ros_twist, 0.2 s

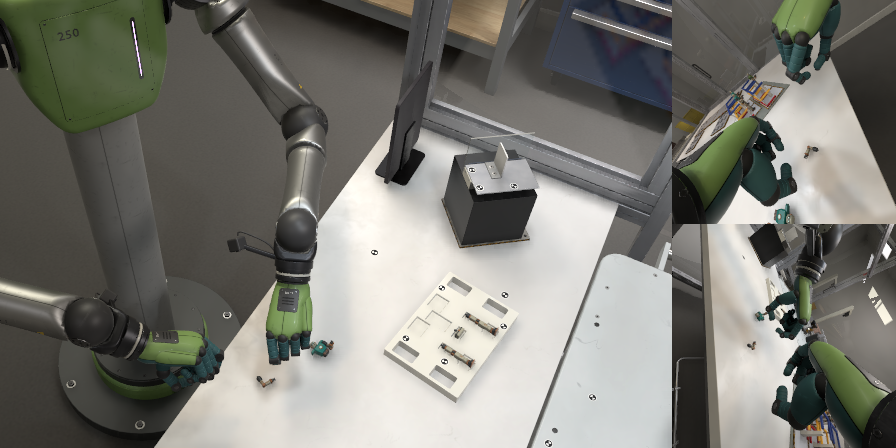R 626 -106 99, 46 10 -88, 24 94 23, 7, tips 18 31 107, 18 63 107, 6 43 74, -10 40 66, -22 39 60. L 630 46 69, 13 -6 -99, -74 65 -13, 10, tips 17 -29 106, 18 -65 108, 7 -43 74, -10 -40 66, -21 -39 60. Camera 1221 -334 1241, -51 41 -76, 57 82 6

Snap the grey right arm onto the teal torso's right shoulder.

right_twist: {linear: {x: -0.002, y: 0.070, z: -0.012}, angular: {x: -0.14, y: 0.17, z: 0.16}}
right_gripper: {position: 0.008}
right_thumb: {thumb_x: 0.000, thumb_y: 0.000, thumb_z: 0.000}
right_index: {index_x: 0.000, index_y: 0.000, index_z: 0.000}
right_middle: {middle_x: 0.000, middle_y: 0.000, middle_z: 0.000}
right_ring: {ring_x: 0.000, ring_y: 0.000, ring_z: 0.000}
right_little: {little_x: 0.000, little_y: 0.000, little_z: 0.000}
left_twist: {linear: {x: -0.002, y: 0.053, z: 0.013}, angular: {x: -0.12, y: 0.12, z: 0.74}}
left_gripper: {position: 0.010}
left_thumb: {thumb_x: 0.000, thumb_y: 0.000, thumb_z: 0.000}
left_index: {index_x: 0.000, index_y: 0.000, index_z: 0.000}
left_middle: {middle_x: 0.000, middle_y: 0.000, middle_z: 0.000}
left_ring: {ring_x: 0.000, ring_y: 0.000, ring_z: 0.000}
left_little: {little_x: 0.000, little_y: 0.000, little_z: 0.000}
